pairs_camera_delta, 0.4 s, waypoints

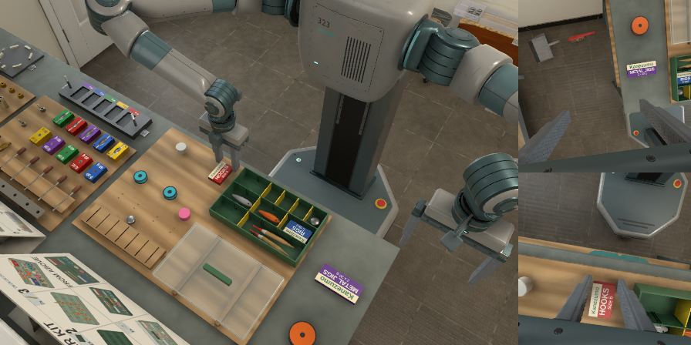R -90 -30 1273, 2 57 82, 83 45 -33, 47. L 345 164 850, 1 57 82, -82 -46 34, 128. Base. Camera 1053, -1 -57 -82

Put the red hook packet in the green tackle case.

R: position x=+0 y=-6 z=-9 rotation rx=+0.1 ry=+0.0 rz=+0.0 grip=-12 | L: position x=+0 y=+0 z=+0 rotation rx=-0.1 ry=+0.0 rz=+0.0 | base forward=+0 left=+0 turn_left=+0.0
